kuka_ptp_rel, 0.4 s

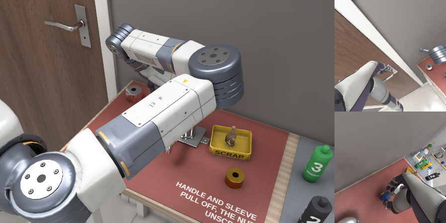R joints 103 26 -106 100 76 -107 139, 548 -159 903, 0 -1 -100, 37 -93 1, 28, tips 15 25 124, 24 68 126, 6 68 125, -10 40 66, -21 39 60. L joints 129 41 -78 106 96 -103 66, 452 142 1216, 0 0 -100, -100 0 0, 96, tips 15 12 123, 21 -106 124, 4 -106 125, -13 -107 122, -28 -104 102. Torso joints 593. Camera -84 -478 1487, 67 32 -67, 45 -89 3

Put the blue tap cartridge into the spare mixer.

R: PTP_REL {A1 -0.19, A2 -0.10, A3 -0.47, A4 0.00, A5 -0.15, A6 0.47, A7 0.27}
R: GRIP(5.0)
R: SET_thumb({thumb_x -0.3, thumb_y 3.5, thumb_z 0.0})
R: SET_index({index_x 0.0, index_y -6.5, index_z 0.1})
R: SET_middle({middle_x 0.0, middle_y -7.0, middle_z 0.1})
L: PTP_REL {A1 -0.03, A2 0.03, A3 -0.01, A4 0.05, A5 -0.02, A6 0.03, A7 0.02}
